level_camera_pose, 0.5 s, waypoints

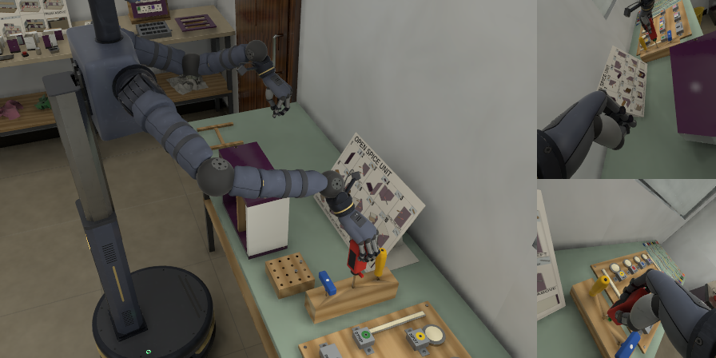R 270 1007 940, 5 100 -1, 77 -5 -64, 27, tips 16 24 125, 21 59 124, 3 73 126, -12 69 121, -27 64 109. L 35 882 1457, -2 100 -1, -80 -1 60, 0, tips 13 -45 117, 24 -43 123, 2 -48 124, -10 -44 55, -22 -43 50. Base. Camera 2086, 0 63 78, 100 -1 0
R567752485505600499577495436027t500500500i500500500m500500500r500500500l500500500 L509720614498600499420499560000t500500500i500500500m500500500r500500500l500500500 B500500500

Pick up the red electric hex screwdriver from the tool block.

R567752485504600499577496436012t499526491i499502501m502479492r500496499l501498499 Lt503491496i498503499m502508496r500502504l501502503
